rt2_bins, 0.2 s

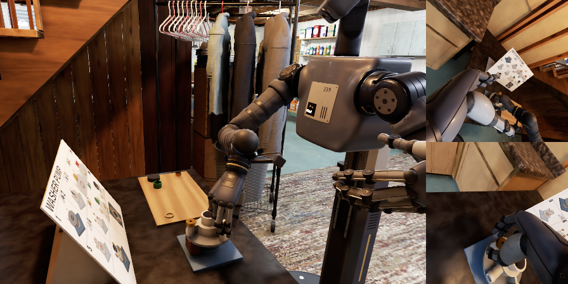R 462 155 874, 0 0 -100, 72 69 0, 29, tips 17 26 124, 23 70 125, 6 70 125, -10 40 66, -22 39 60. L 352 410 1143, 22 -97 -11, -87 -25 42, 96, tips 15 12 123, 21 -106 124, 4 -106 125, -13 -107 122, -28 -104 102. Base. Camera 697 717 1281, -29 -91 -29, -95 30 3

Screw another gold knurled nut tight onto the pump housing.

0 134 117 128 128 128 128 174 126 126 128 128 128 128 128 128 128 128 128 128 128 128 128 129 128 128 128 128 128 0 128 128 128 128 128 128 128 128 128 128 128 128 128 128 128 128 128 128
